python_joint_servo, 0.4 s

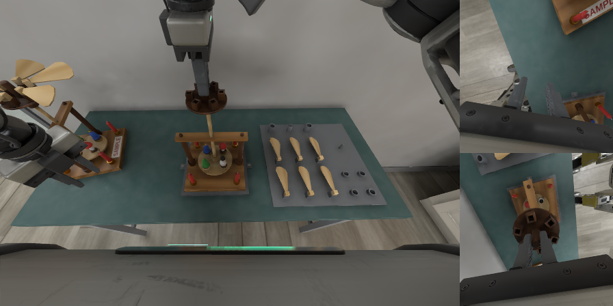R joints 104 4 -82 85 -77 100 -7, 393 53 1147, 0 0 -100, -100 0 0, 15. L joints 87 97 -96 135 -96 84 -79, 270 360 982, 0 0 -100, 89 -46 0, 34. Torso joints 473. Base. Head 0 57. Camera 110 0 1332, 55 0 -84, 0 -100 0
right.servo_j([1.808, 0.078, -1.423, 1.488, -1.347, 1.748, -0.125])
right.gripper.move(0.015)
left.servo_j([1.525, 1.698, -1.677, 2.355, -1.675, 1.458, -1.386])
left.gripper.move(0.034)
torso.move(0.473)
base.move(0.000, 0.000, 0.000)
head.move(0.001, 0.994)

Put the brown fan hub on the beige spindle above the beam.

right.servo_j([1.798, 0.089, -1.426, 1.502, -1.355, 1.733, -0.116])
right.gripper.move(0.000)
